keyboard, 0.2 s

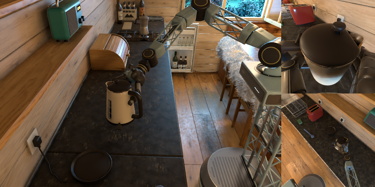R -106 639 974, -56 47 -68, -77 1 64, 123, tips 0 -71 177, 30 70 178, 0 75 178, -30 77 179. Camera 825, 0 54 84, 100 1 0

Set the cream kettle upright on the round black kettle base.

> a16 r2 s44 e3 x15
